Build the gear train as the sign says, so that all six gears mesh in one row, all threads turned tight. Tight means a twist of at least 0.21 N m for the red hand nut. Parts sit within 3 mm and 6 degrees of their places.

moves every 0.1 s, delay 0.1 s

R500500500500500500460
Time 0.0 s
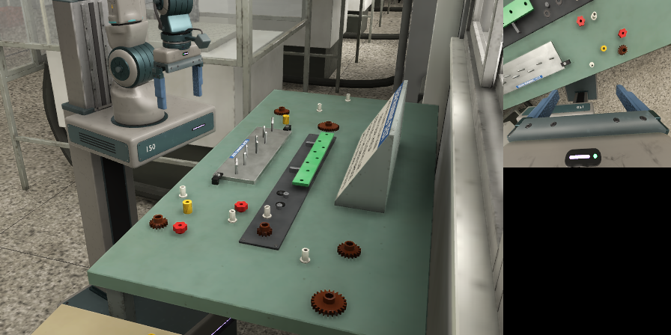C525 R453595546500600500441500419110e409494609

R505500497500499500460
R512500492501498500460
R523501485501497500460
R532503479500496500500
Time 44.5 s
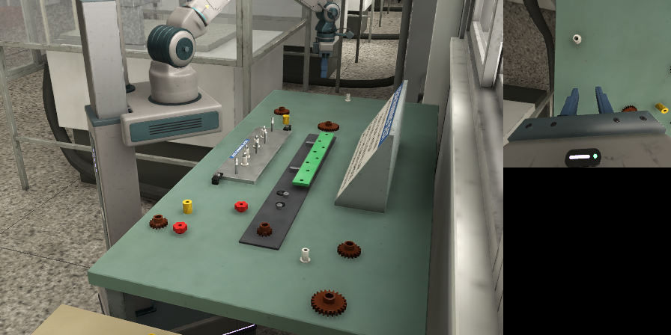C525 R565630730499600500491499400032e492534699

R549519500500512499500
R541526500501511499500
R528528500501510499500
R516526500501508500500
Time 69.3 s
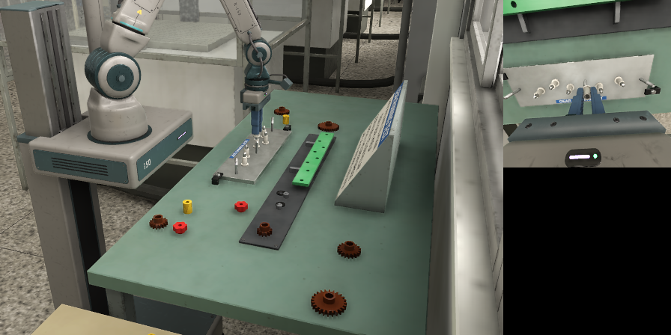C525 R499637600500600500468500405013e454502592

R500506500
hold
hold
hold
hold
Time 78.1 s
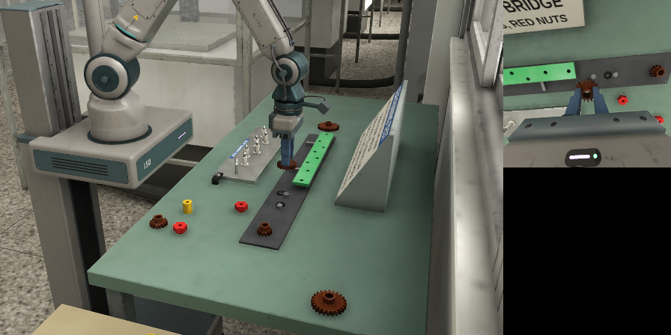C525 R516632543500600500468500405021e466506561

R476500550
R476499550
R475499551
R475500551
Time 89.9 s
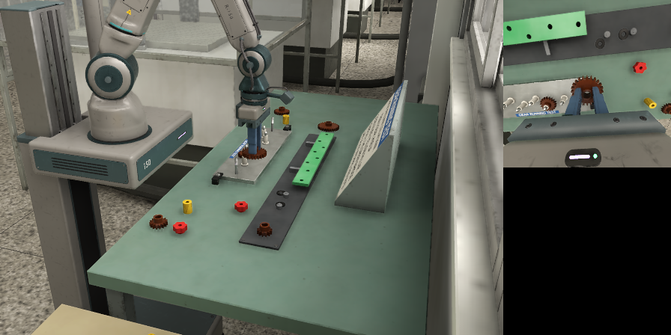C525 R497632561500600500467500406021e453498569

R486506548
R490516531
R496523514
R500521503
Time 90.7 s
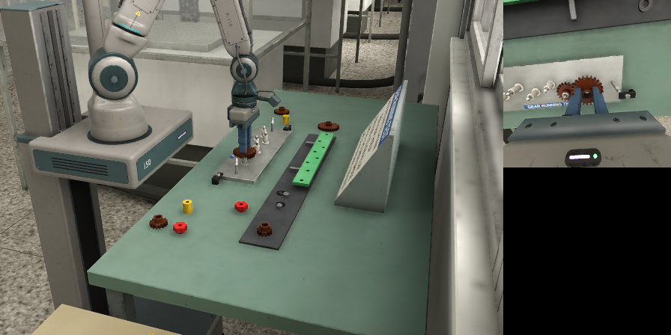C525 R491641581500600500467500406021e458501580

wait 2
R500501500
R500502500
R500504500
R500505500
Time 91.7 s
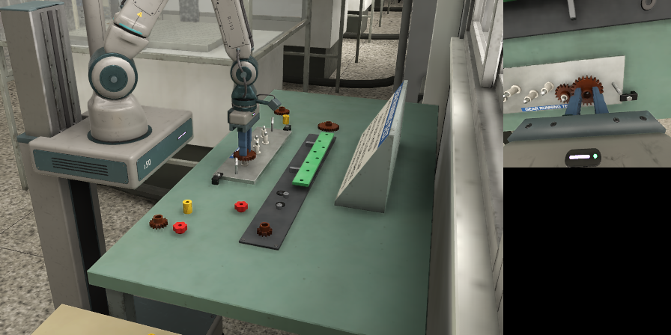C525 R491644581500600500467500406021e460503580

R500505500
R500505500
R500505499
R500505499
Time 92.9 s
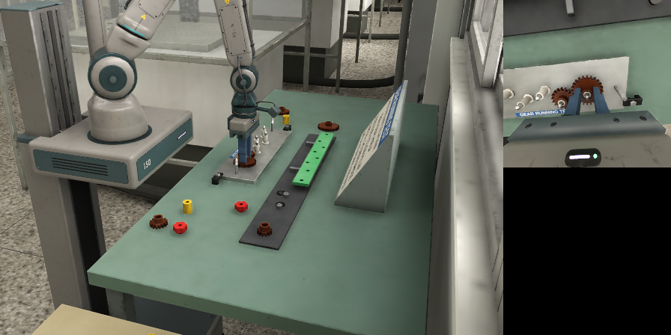C525 R491649580500600500467500406031e465506580

R500496500
R500491500
R500483499
R498474492500502500500
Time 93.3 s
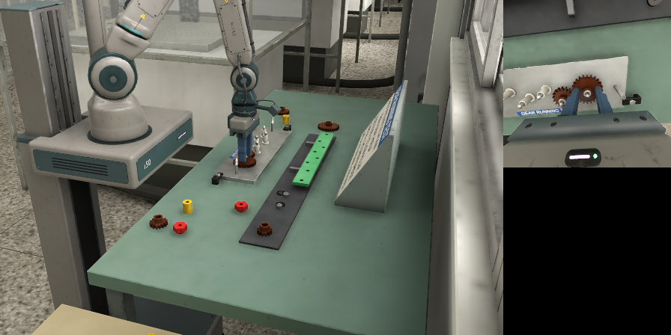C525 R491647581500600500467500406031e463505580

R496469483500503500509
R493477466500505500500
R490490451500507500500
R488499442500508501500
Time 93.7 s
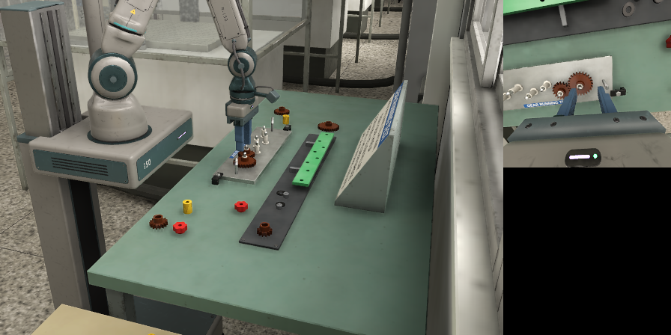C525 R490636574500600500463500407040e453498575

R486500442500507501500
R484500443500507500500
R483500443500508500500
R482500443499508500500
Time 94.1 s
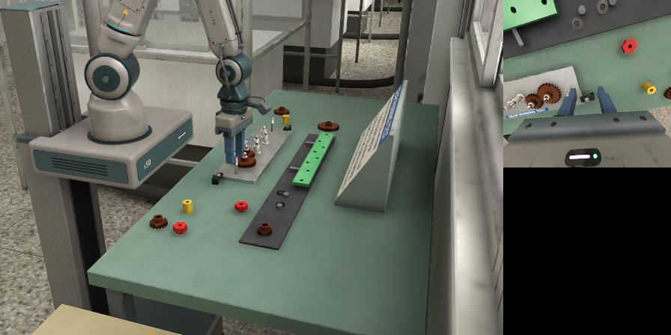C525 R484636550500600501454500411040e451497562

R481500444499507500500
R478500446499507500500
R475500446500508500500e494502474
R472500448500508500500e492502474
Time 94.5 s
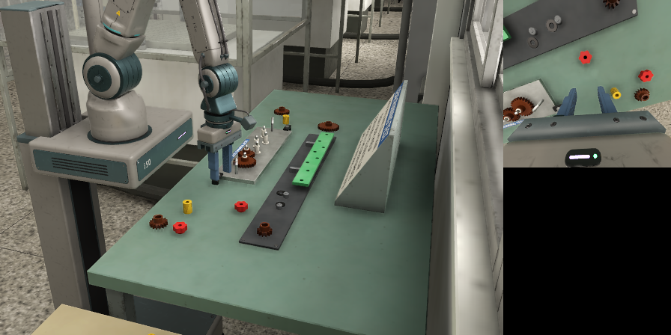C525 R476636527500600500445500417040e449497550

R469500450500507500500
R464500453499507500500
R460500456499508500500
R457500461500508500500
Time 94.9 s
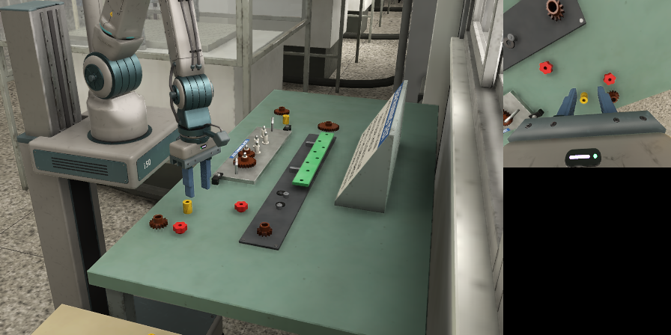C525 R464636507500600500436501423040e444498539

R454500464500508501500
R450500469500507501500
R447500475499507500500
R444500481499508500500
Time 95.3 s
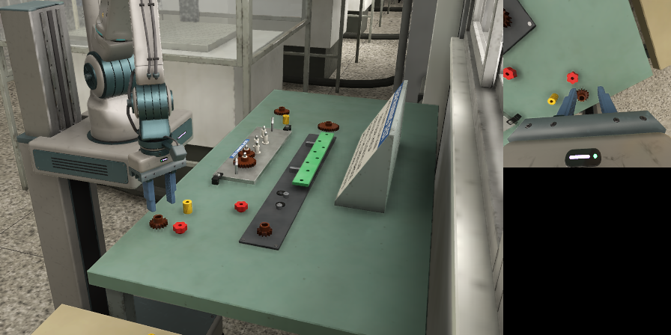C525 R445636492500600500428500430040e436498529

R443500485500508500500
R442500490500507500500
R442500494500507500500
R444500498500507501500
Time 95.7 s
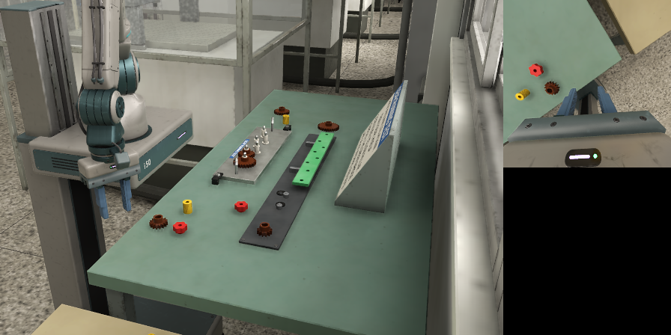C525 R422636485501600500421501438040e424498524

R449500501500507501500
R458500502500506501500
R467500503500504500500
R481500502500502500500
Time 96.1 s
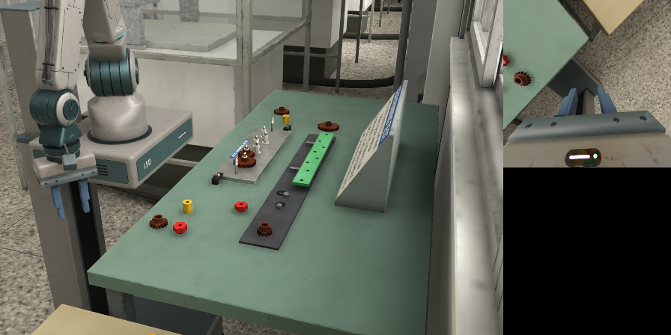C525 R401636485500600500416500446040e413498521

hold
hold
hold
hold
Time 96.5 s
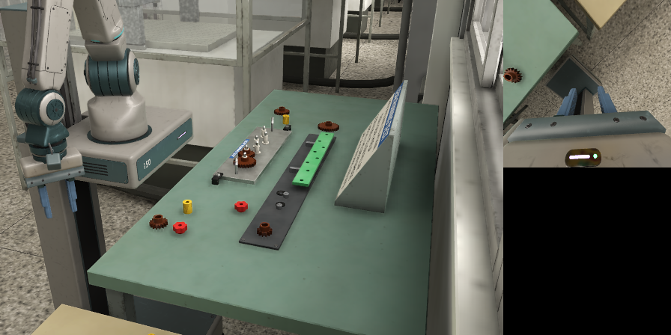C525 R396636486500600500415500448040e411498521

hold
B499500506
B499500517
B498500533
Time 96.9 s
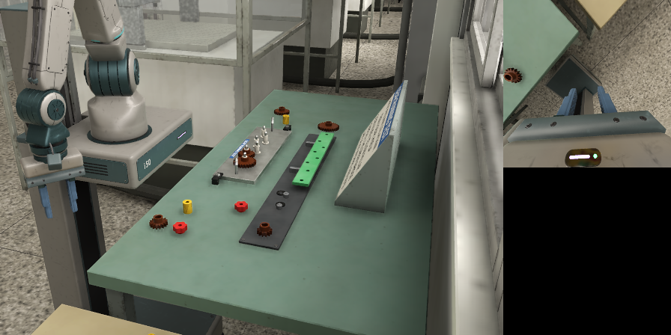C525 R397636486500600500415500447040e411498521

R501500500 B497500546
B496500557
B495500565
B494500573
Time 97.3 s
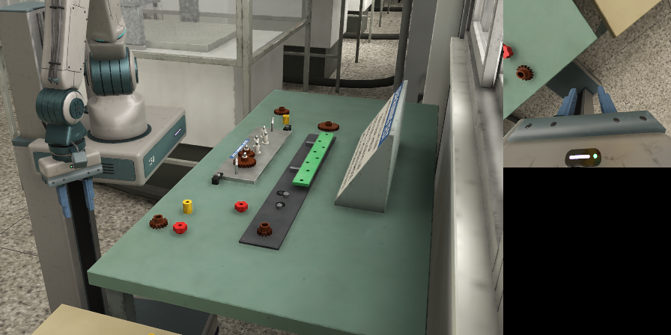C525 R407636487500600500423500436040e415498524

B494500579
B494500583
R501500500 B494500584
B494499583
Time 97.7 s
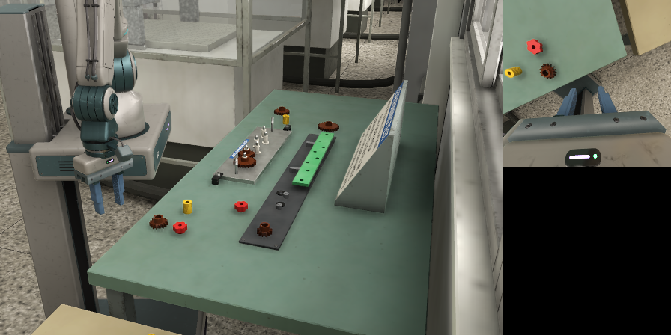C525 R423636492500600500439500421040e423498529

B494500580
B494500574
B495500566
B496500556
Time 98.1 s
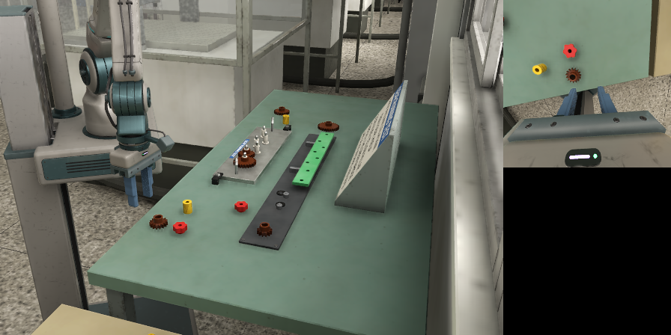C525 R437636500500600500457500410040e429498537

B497500545
B497500532
R499500499 B498500518
hold
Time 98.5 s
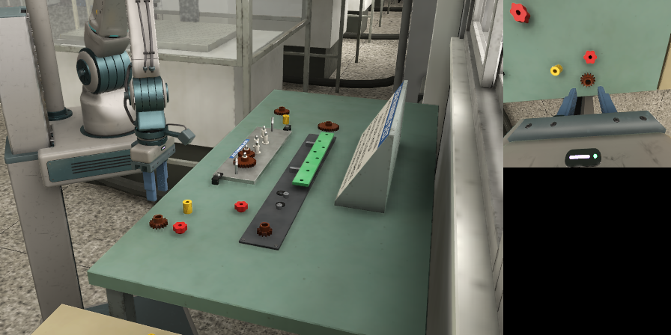C525 R444636506500600500468500405040e432498542

hold
hold
R499507499 B500500500
R498514498500501500500
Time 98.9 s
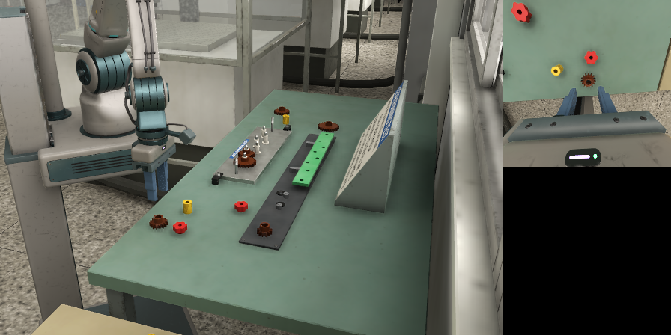C525 R444636506500600500469500405040e432498542

R499520498
R500521499
R500517500
R500511500
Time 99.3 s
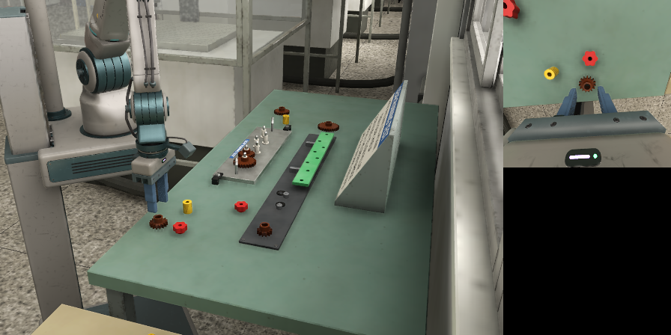C525 R443644506500600500468500405040e434502536

R500505500
hold
hold
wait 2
R498509500
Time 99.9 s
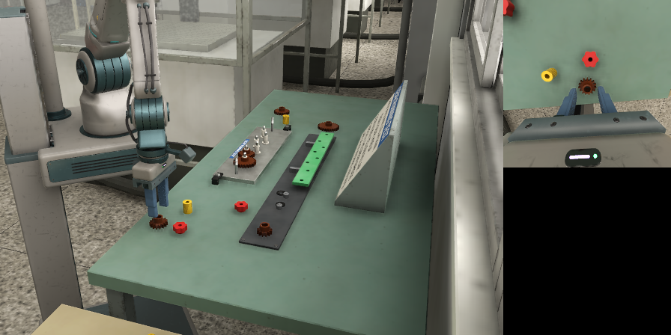C525 R443646505500600500468500405040e435504533

R497517501
R497518501
R499512500
R500506500
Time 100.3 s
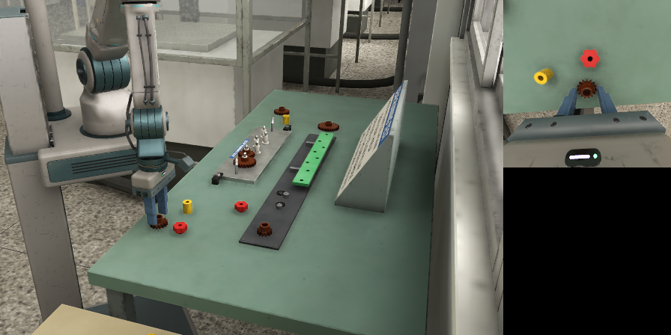C525 R442652506500600500468500405040e436508528

hold
R500500500
R500499500500500500460
hold
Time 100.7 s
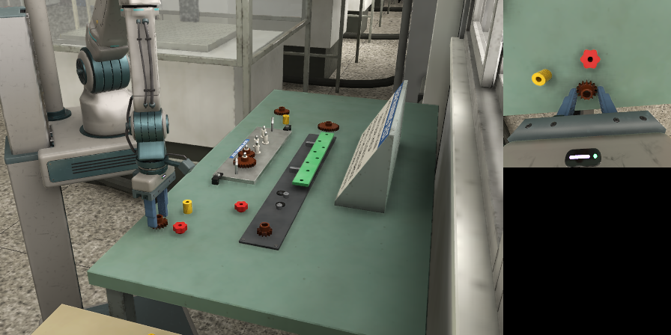C525 R442653506500600500468500405038e436509526

R500500500
hold
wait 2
R500491500
R500481500
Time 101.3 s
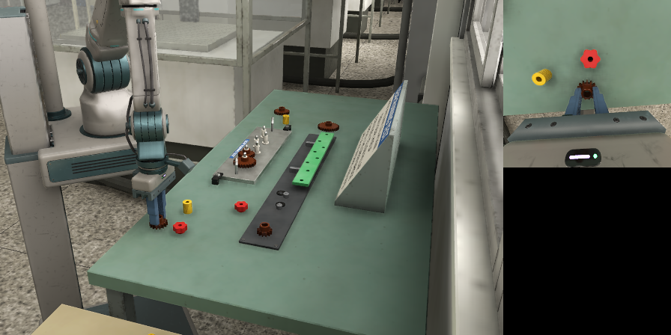C525 R442653506500600500468500405021e436509526

R503469502
R508462505500501500500
R521462512
R533469521
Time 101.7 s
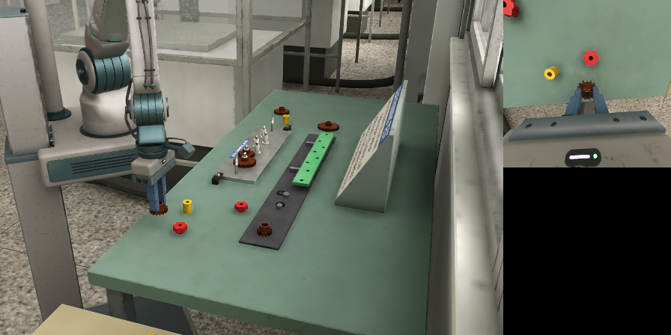C525 R444642506500600500468500405021e434501537

R541480529500501501500
R542490534
R540497538
R537499541
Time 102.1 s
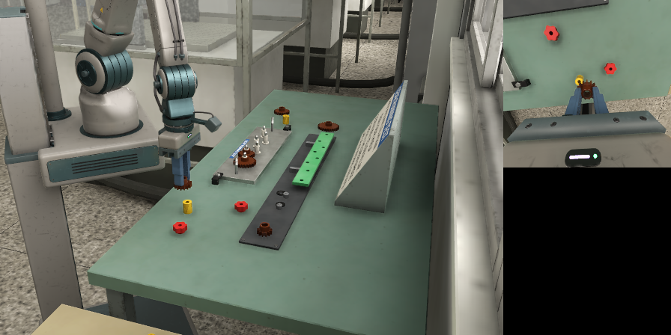C525 R459632517499600500466500406021e437497553

R534500544500501499500
R532500546
R529500548500501500500
R526500550
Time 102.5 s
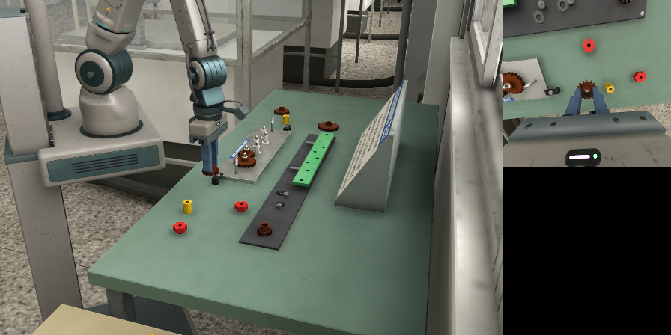C525 R473632535500600500465500406021e442497564

R524500551500501500500
R522500551
R521500552
R520500553
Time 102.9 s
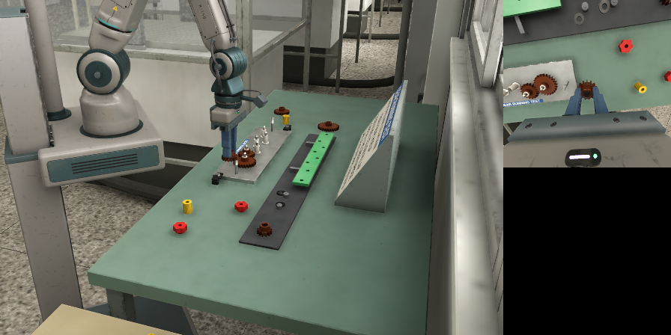C525 R483632555500600499464499407021e445497575

R519500553500501500500
R519500552
R519501552
R520501552501501499500
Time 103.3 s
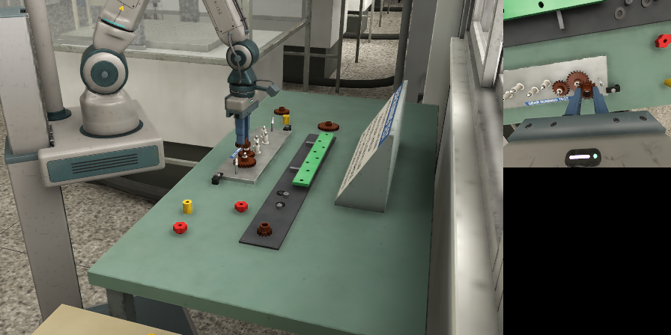C525 R491632577499600499463499407021e446499587

R520503549
R518508543
R512517527
R505523512
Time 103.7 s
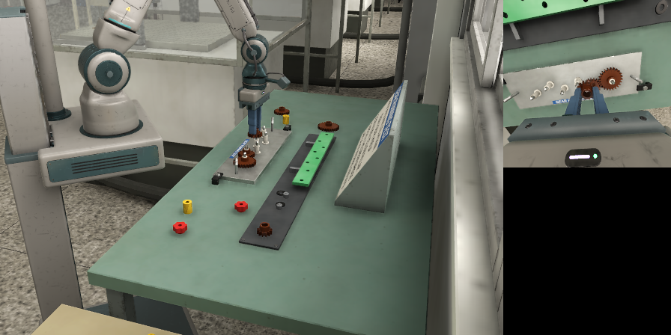C525 R499634597500600500462500407021e449502597

R501520501
R500513499
hold
R500502499
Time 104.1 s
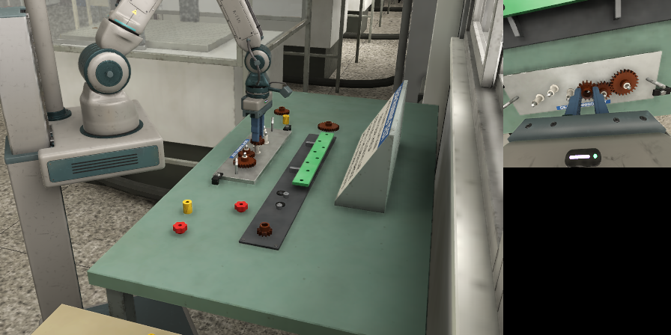C525 R500641600500600500462500407021e455507600

hold
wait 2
R500500500499501500500
R500501501500503500500
R500503502500503500500
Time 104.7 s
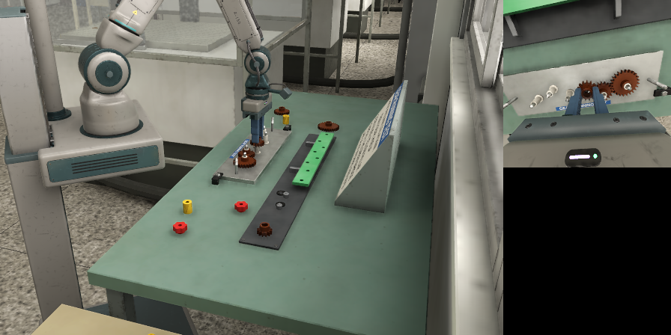C525 R500642600500600500462500408021e456507600

R500504501
R500505501
R500505500
R500506499
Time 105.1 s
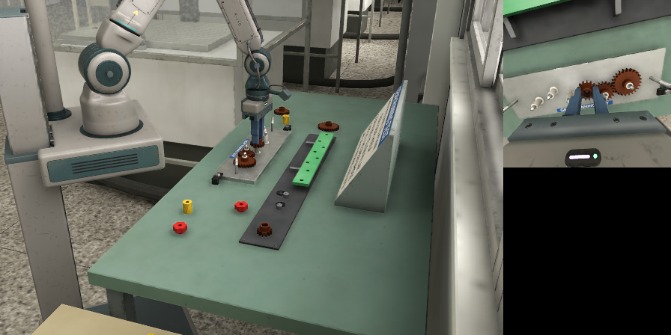C525 R500643600500600500460500409021e456508601

R500506500
R500507500
R501500500500500500500
R500500500
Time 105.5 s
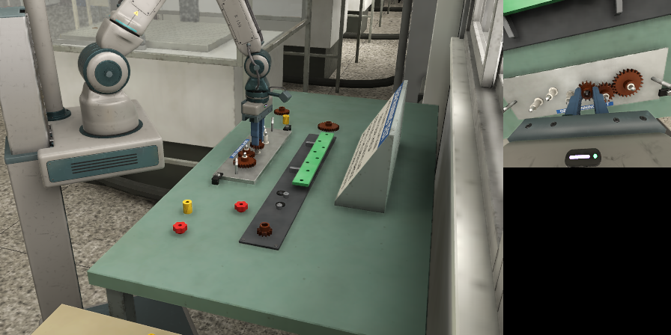C525 R500644600500600500459500409021e458509601

hold
hold
hold
hold
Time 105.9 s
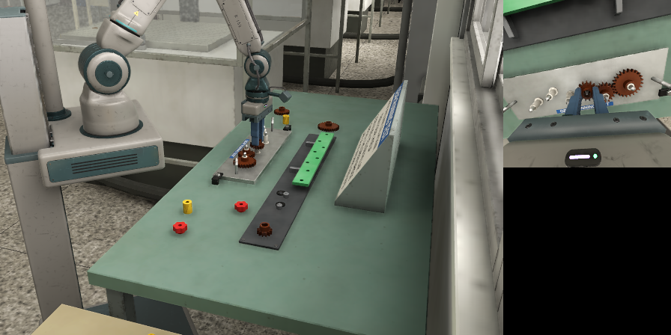C525 R500644600500600500459500409021e457509600

R500500500500500500508
R499500501499501500500
R499499501
R499500501500501500500
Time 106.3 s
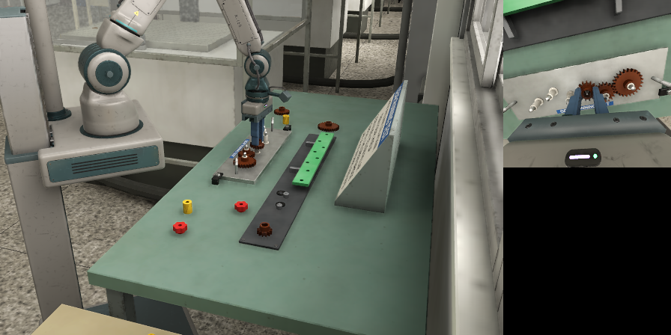C525 R500644601500600500459500409021e457509601

R499502500500501500500
R499504500
R500505500
R500506500
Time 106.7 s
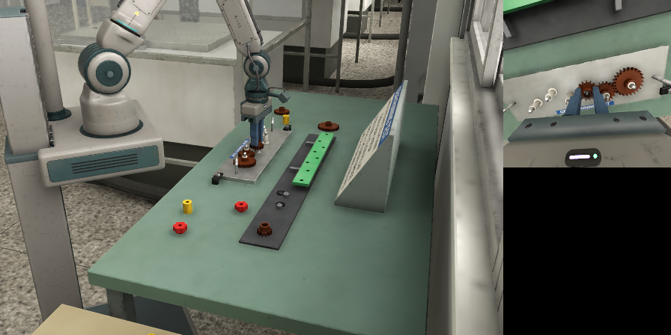C525 R499645601500600499458499409021e457509602

R500506500
R500506500
R500505500
R500505500
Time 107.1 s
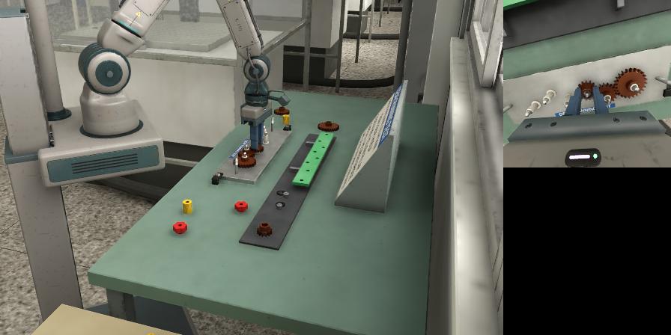C525 R499648601500600499458499409021e459511602

R500505500
R500504500
hold
hold
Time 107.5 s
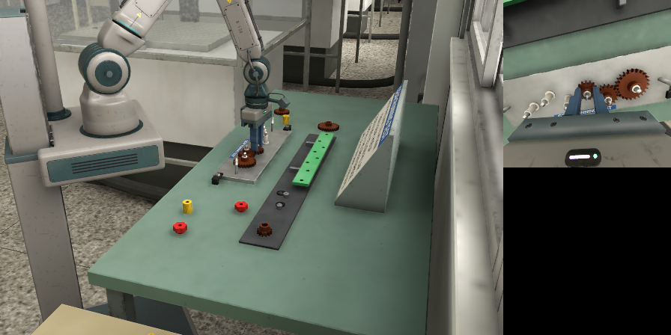C525 R499649601500600500458500409021e460512602

R500502500500500500510
R500501500500500500509
R501500500
R501498500
R500491500
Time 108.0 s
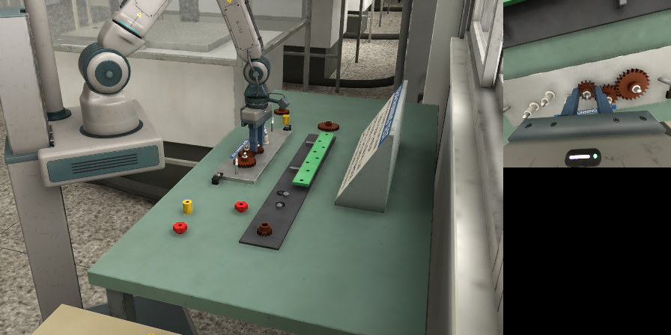C525 R499649601500600500458500409030e460512602

R500483501
R501472505
R503467513500500500510
R508475530500499500500
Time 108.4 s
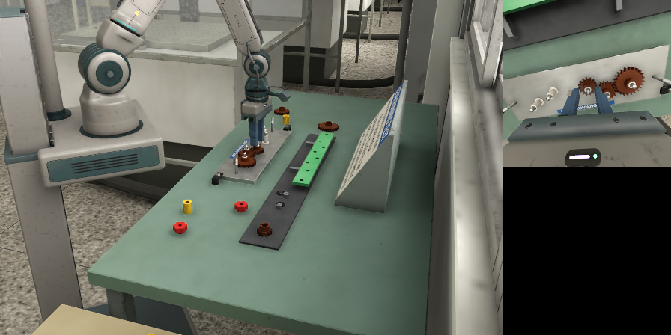C525 R500643601500600500458500409030e456508602

R512489546
R514499556500498500500
R514501558500498500500
R514500557500498500500
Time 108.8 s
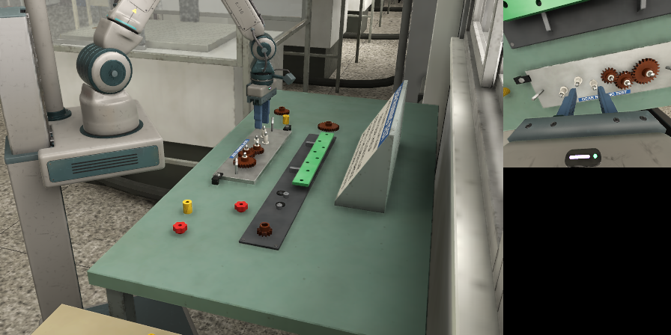C525 R504636618500600500459500409040e451508609

R515500557500498500500
R514501556
R514501556501498500500
R514500556
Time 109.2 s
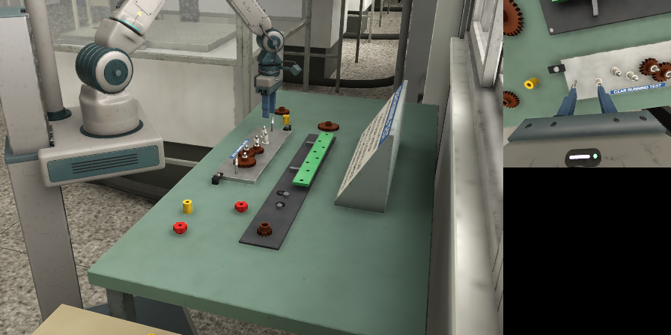C525 R509636641500600499462499408040e451515621

R514500557501498500500
R514501556
R514501556500498499500
R515501556500498499500
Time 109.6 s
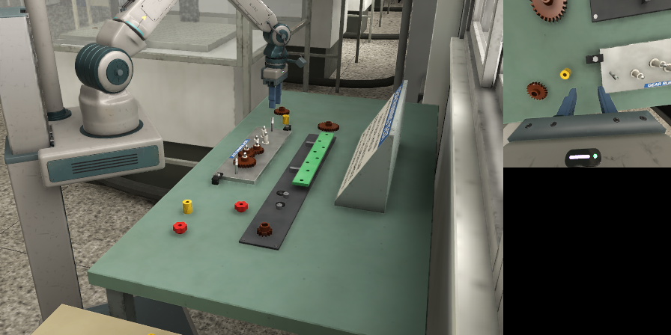C525 R515636664499600500464500407040e453524632

R514501556
R513506553501498500500
R512512547
R509519534
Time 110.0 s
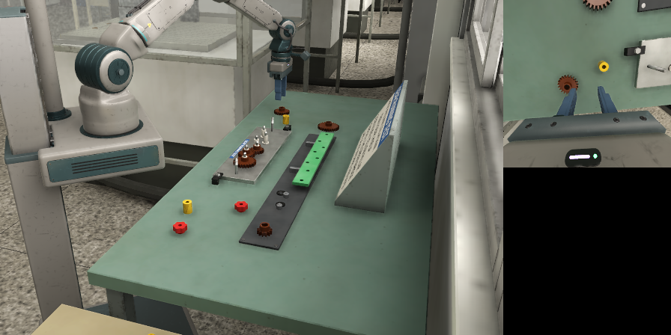C525 R520637686500600499466499406040e456539641

R506522522500499500500
R503518510
R502512503
R501505500
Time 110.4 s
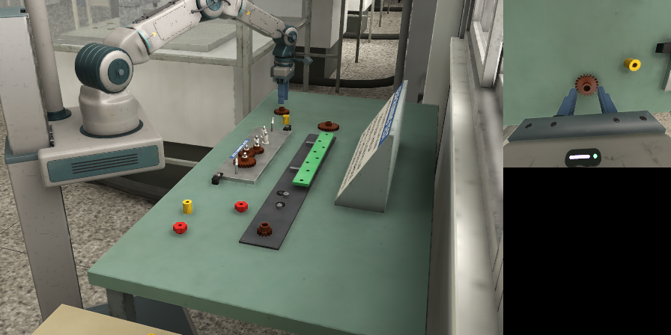C525 R523645697499600499468499405040e460553646

hold
hold
hold
hold
R498508500
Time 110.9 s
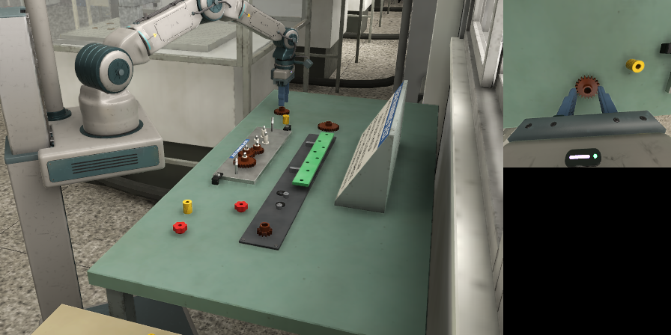C525 R523646697500600499467499405040e460554646

R496516500
R496518500
R499512500
R500506500
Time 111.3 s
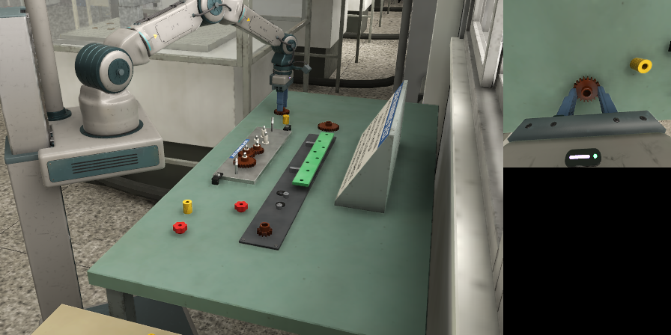C525 R522652697500600499468499405040e460556647

hold
hold
R500500500500500500460
hold
hold
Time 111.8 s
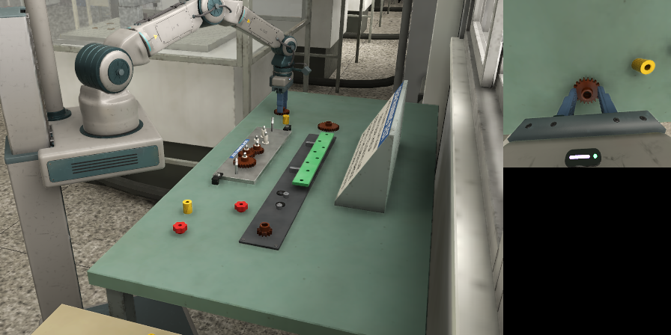C525 R522653697500600500467500405026e460557647

hold
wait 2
R500491499
R499480497
R497468489
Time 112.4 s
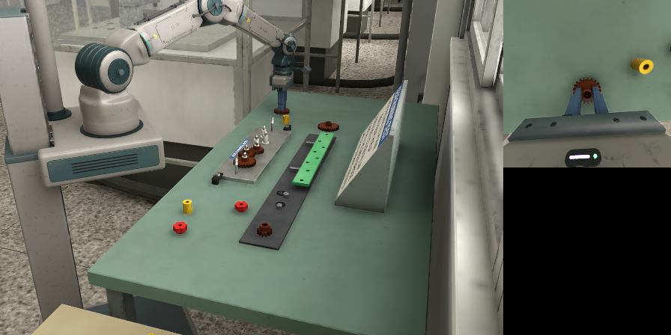C525 R522651697500600500467500405021e460556647

R494463479
R491464466500501500500
R488469455
R486478447500501500500
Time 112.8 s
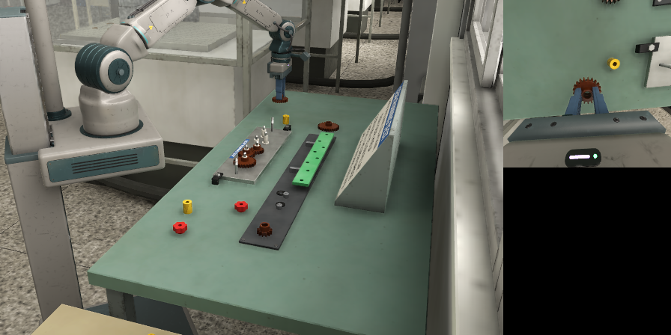C525 R519637687500600500467500406021e457541642

R485486443
R484494442
R484498442
R484499442500501501500
